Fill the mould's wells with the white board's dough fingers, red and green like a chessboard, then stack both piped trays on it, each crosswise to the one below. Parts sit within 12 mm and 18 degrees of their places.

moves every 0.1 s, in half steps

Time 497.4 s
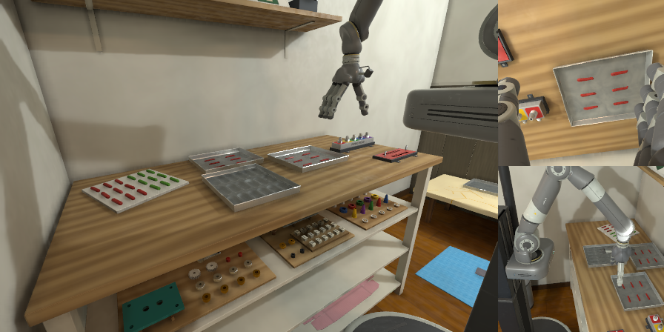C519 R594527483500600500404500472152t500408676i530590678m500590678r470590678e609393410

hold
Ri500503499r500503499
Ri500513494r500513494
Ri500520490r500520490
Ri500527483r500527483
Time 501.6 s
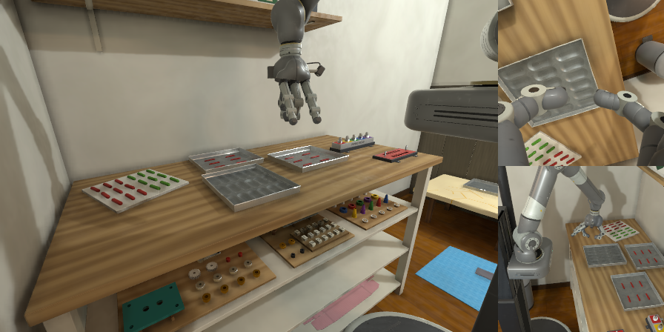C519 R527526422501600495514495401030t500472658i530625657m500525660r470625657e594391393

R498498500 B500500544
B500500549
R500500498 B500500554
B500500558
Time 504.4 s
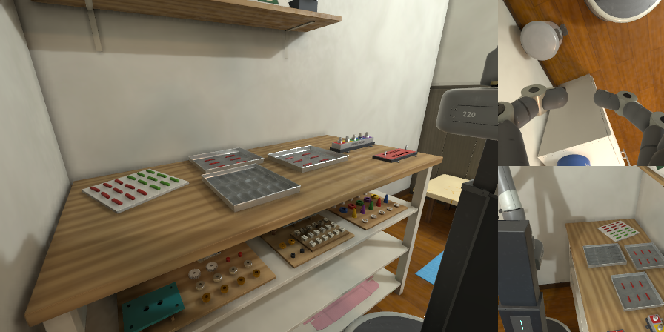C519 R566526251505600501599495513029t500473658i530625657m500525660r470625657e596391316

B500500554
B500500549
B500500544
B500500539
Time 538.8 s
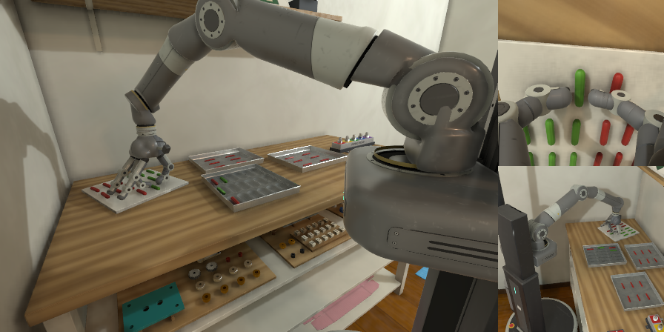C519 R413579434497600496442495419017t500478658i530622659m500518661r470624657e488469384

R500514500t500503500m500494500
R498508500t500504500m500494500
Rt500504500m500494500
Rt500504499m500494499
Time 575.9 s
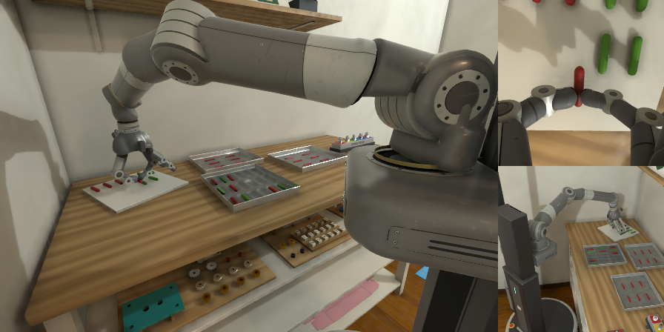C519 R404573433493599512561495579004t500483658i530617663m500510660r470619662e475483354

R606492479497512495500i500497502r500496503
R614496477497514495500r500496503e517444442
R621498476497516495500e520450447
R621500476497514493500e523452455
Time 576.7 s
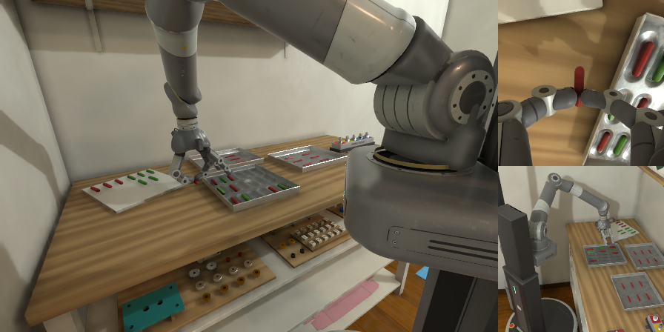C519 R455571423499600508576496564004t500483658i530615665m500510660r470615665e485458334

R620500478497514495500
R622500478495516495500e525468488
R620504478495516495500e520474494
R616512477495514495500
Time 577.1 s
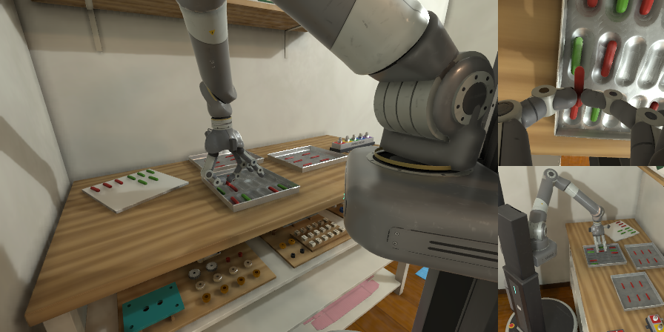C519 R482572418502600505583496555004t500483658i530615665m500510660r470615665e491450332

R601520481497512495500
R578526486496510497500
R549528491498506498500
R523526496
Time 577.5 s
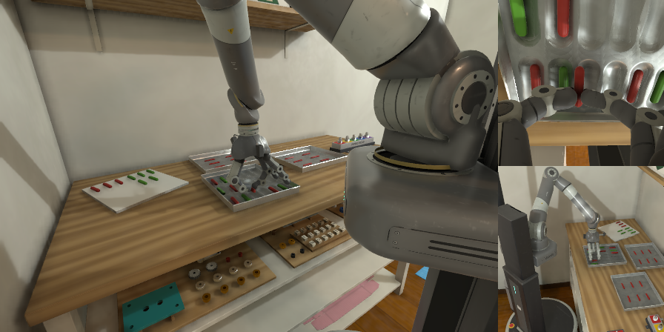C519 R499577415503600503587496549004t500483658i530615665m500510660r470615665e492447335

R508520500
R502512500
R500506500
hold
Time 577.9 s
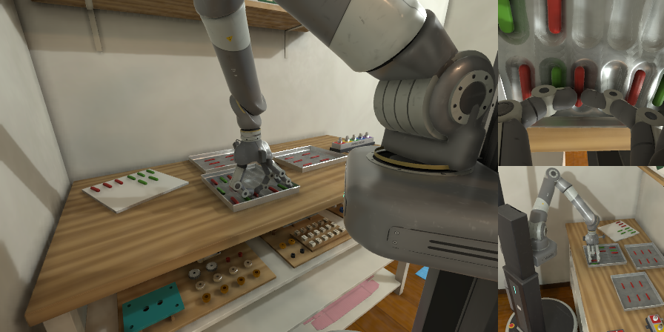C519 R500580415504600503587495549004t500483658i530615665m500510660r470615665e491449336

hold
hold
R502502502t500501500m500498499
R502502502498502500500t500499500m500499500
Rt500498500m500502500
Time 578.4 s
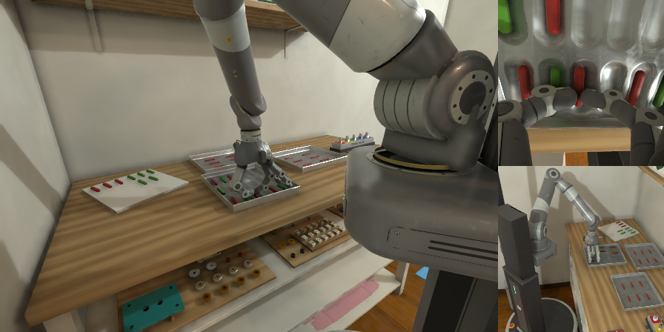C519 R501581415504600503587495549004t500483658i530615665m500510660r470615665e490449337

R500498500500500500500t500497500m500503500
Rt500496500i500501500m500506500r500501500
R500494500t500489500i500505496m500514500r500505496
R500486500t500492500i500507494r500507495
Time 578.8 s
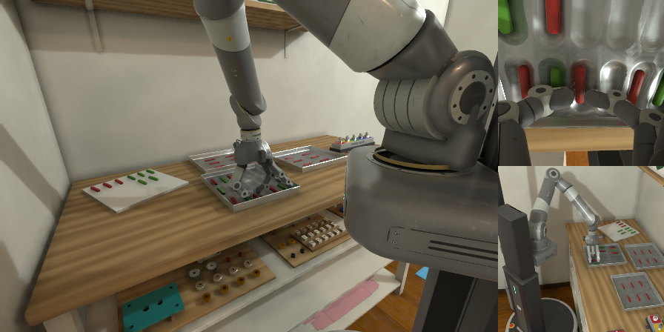C519 R501580415504600502587495549015t500478658i530618663m500516660r470618663e491449337

R498476502
R485470505500498500500i500503497r500507494
R466470510502496500500i500504497r500505496
R437478519502492500500r500505496
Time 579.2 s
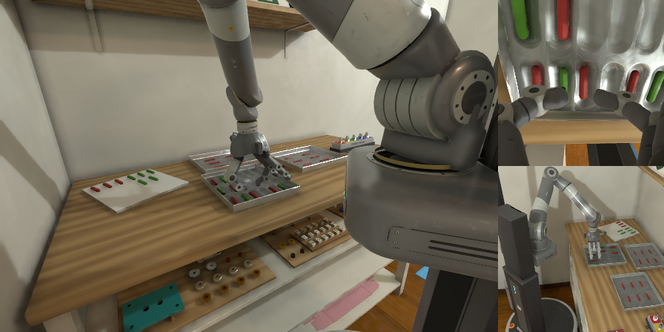C519 R498575416504600503587495549029t500473658i530616665m500525660r470621660e493446334

R411486528502490500500i500506495r500502498
R394494535504488501500i500505496e473536503
R385498537504488503500i500505496r500502498e470542509
R383500537503486505500i500504496e470542517
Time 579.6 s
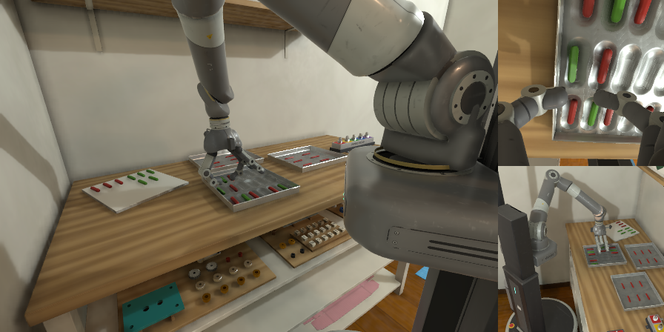C519 R475572423503600506582494557030t500472658i530622659m500525660r470622659e488454335

R383500537505486505500
R381500537505486505500i500503497
R379500536503486505500i500503497
R381502539503486505500
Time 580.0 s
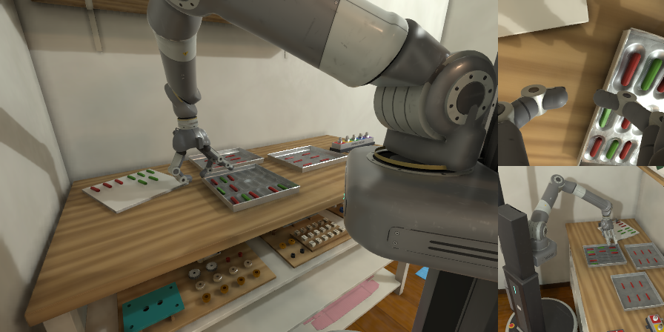C519 R448572431501600508576494565030t500472658i530621660m500525660r470623659e481463341

R383500539505486505500
R383500537505486505500
R383500537505486505500i500503497e480562553
R391500536503488507500e485562558
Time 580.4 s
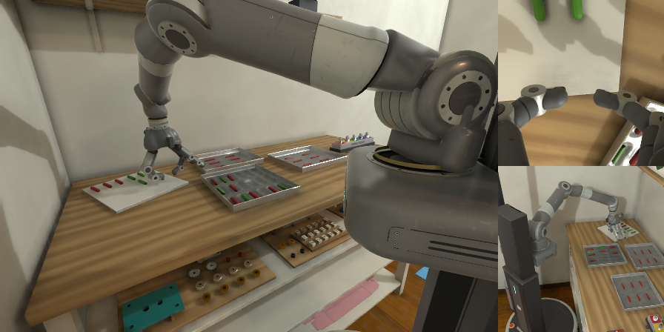C519 R423572439498599511568493573030t500472658i530620661m500525660r470623659e476476352

R402500534503488507500
R413498530503490505500i500503497
R422500526503492505500
R437504521503492507500i500503497
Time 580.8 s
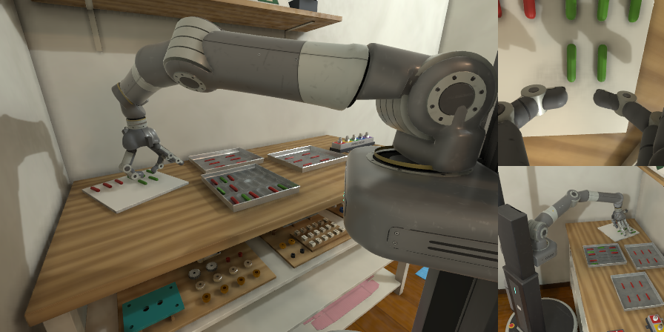C519 R403572445496599513563493577030t500472658i530618662m500525660r470623659e476489368

R461508515i500503497
R480508508i500503497
hold
hold
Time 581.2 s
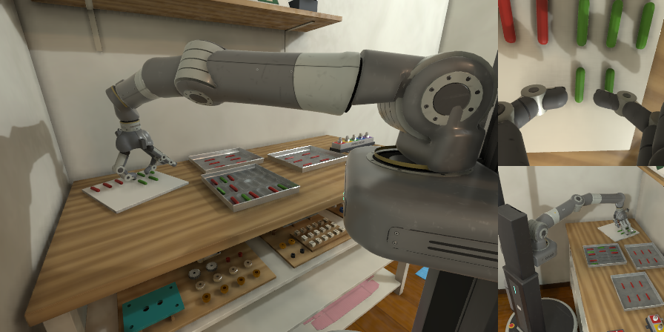C519 R397574447494599513561493579030t500472658i530616665m500525660r470623659e477495374

hold
Ri500506495
R500506500t500505500i500509492m500494500r500502498
R502520500
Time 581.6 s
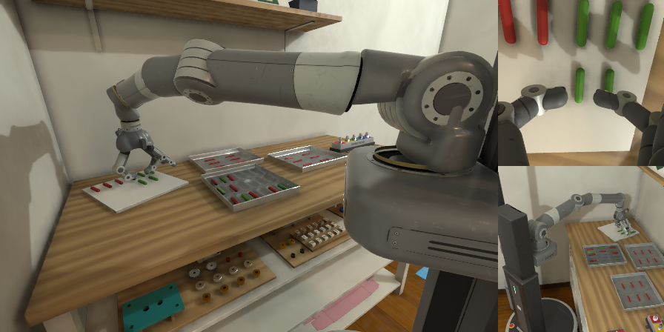C519 R397574447493599513561494579028t500473658i530618663m500524660r470623659e476494374

R504530501500502500500t500505500
R502528500t500504500m500494500
R500522498m500494500
R500514500t500503499m500494499
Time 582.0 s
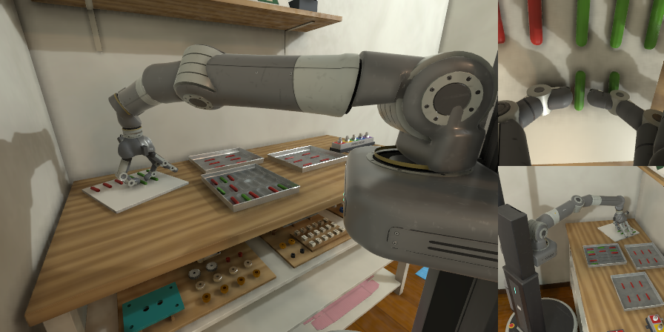C519 R398580447493599513562494578015t500478659i530620661m500516661r470622659e476497374

R500506500t500504499m500494499
Rt500504500m500495500
Rt500504500m500495500
Rt500504500m500495500
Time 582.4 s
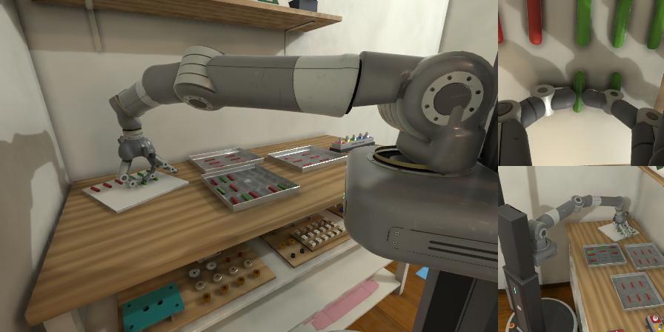C519 R398580447493599513562494578006t500482658i530620661m500511660r470622659e476497374

R500500500t500500499i500504496m500498498r500502498
R500494500i500502498r500499500
R502484500500502500500i500501499r500499501
R510472502t500502499i500501499m500498499r500499500
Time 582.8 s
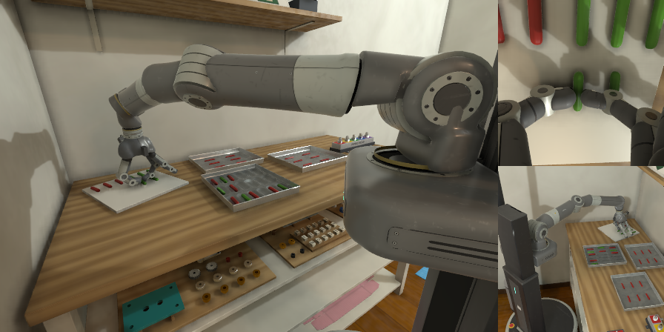C519 R398579447493599513562494578005t500482658i530618663m500510659r470618663e476496373

R526468505500502498500m500498500r500501499
R553474510501506496500i500502498
R583480516501510494500r500496503
R610484521501512492500r500496503e501446451
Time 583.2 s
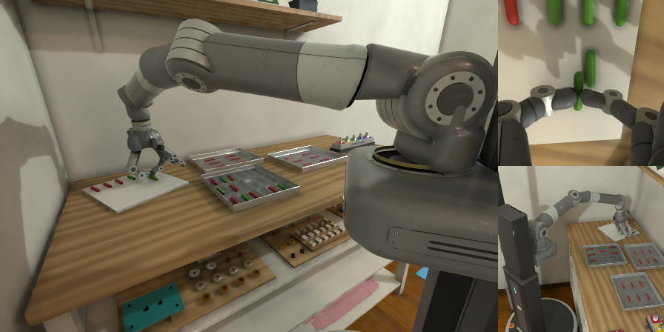C519 R409573449496599514566492575004t500482658i530615665m500510660r470618662e476486367

R626488524501514492500i500504497e504450458
R633494527502514490500e508456471
R633498527500514490500e509464483
R633498527500516490500e508470491
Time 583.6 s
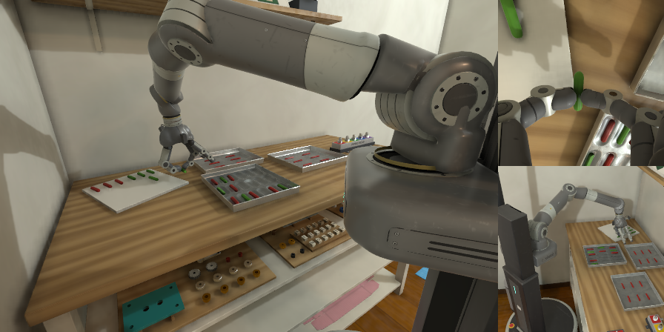C519 R437572455502599515572488568004t500482658i530618663m500510660r470616664e477476359

R633498527500516490500e508474500
R633500527500514490500
R633500527500514490500
R633500527500516490500
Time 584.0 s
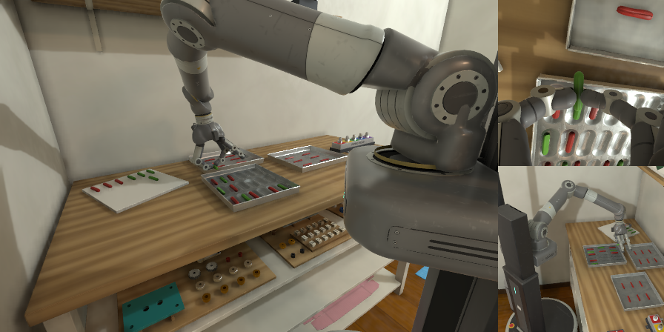C519 R467572461510598514579483559004t500482658i530619662m500510660r470616664e480469360

R631502527500516490500
R627510526498514489500
R614518524498514491500e504510533
R588524519499510494500
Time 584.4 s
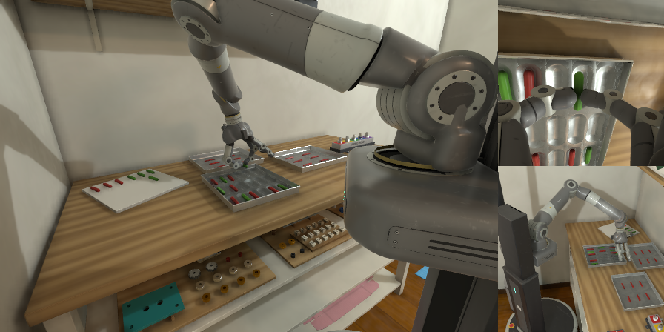C519 R494574466517598512584479550004t500482658i530619662m500510660r470616664e482468367

R561528512501506494500
R532526504501504496500
R510520502
R502514500
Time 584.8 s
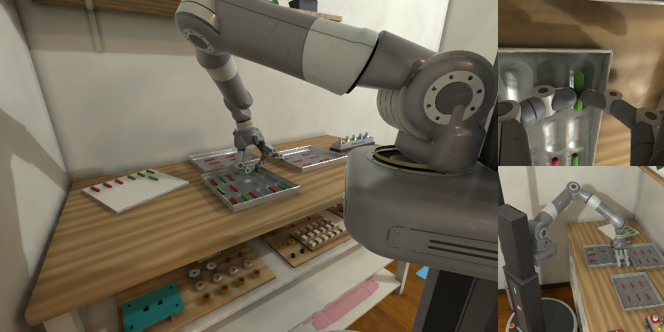C519 R503579468520597511585477548004t500482658i530619662m500510660r470616664e482471371

R500508500
R500504500
hold
hold
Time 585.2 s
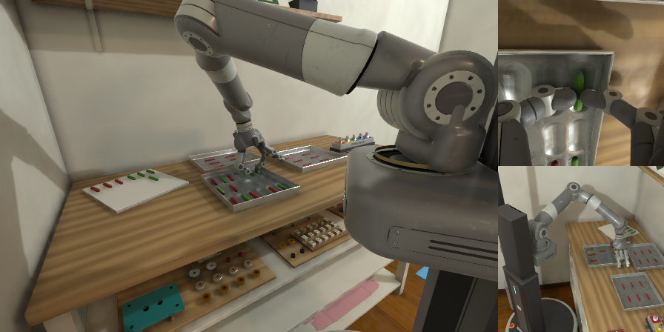C519 R503580468520597511585477548004t500482658i530619662m500509660r470616664e482472371

R498502500t500501500m500499499
Rt500501500m500499500
R498500502t500499500m500501500
Rt500497500m500503500
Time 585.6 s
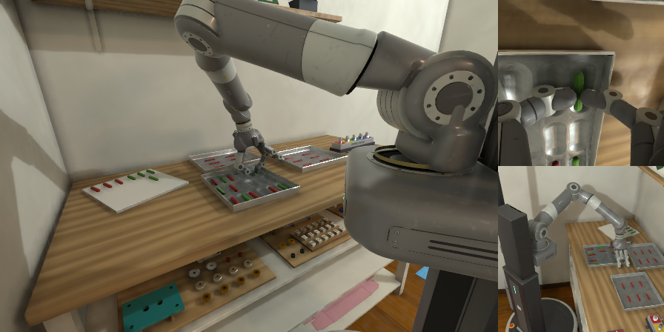C519 R503580468520597511585477548004t500482658i530619662m500510660r470616664e482472371

R500498500t500495500m500504500
R500494500t500493500i500501499m500510500r500502499
R500484500t500491500i500503497m500514500r500505496
R496476499t500494500i500505496m500511500r500506495
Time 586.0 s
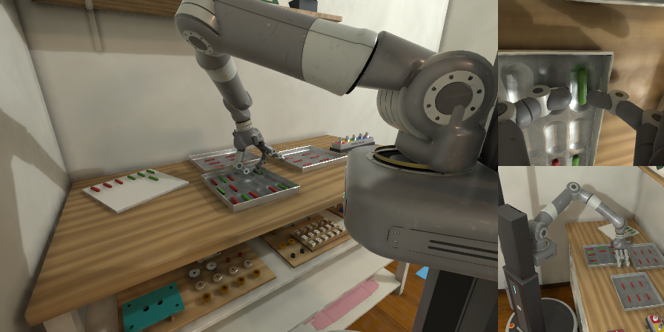C519 R503579468520597511585477548020t500475658i530618663m500519660r470619662e482471370

R484470497500498502500t500497500i500505496r500505496
R464470495500496502500r500505496
R430478491501490504500i500504496r500505496
R403488488501486506500
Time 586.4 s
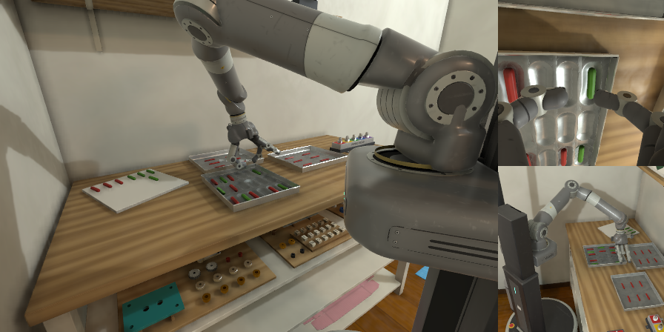C519 R494573467518598512583478551029t500472658i530623659m500525660r470623659e482468367

R383494486501484506500i500502498r500502498
R375500484500482508500
R373502484500482508500e488520486
R373500484500482510500e489522492
